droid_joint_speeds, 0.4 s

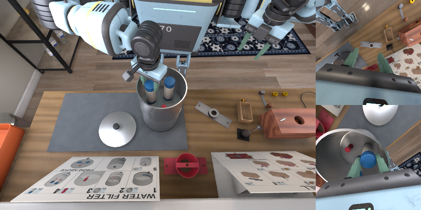R joints 128 23 -96 102 -73 87 -78, 437 -57 281, 0 0 -100, -40 -92 0, 42. L joints 131 70 -74 133 122 -110 -147, 294 296 365, 0 0 -100, 61 79 0, 56. Torso joints 459. Base. Camera 754 14 750, -45 -6 -89, -13 99 0

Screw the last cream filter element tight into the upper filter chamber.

[0.16, -0.02, -0.20, 0.02, 0.11, -0.17, 2.04, 0.70, -0.01, 0.00, -0.01, 0.00, -0.01, 0.01, 0.00, 0.49, 0.002, 0.000, 0.000, 0.000]
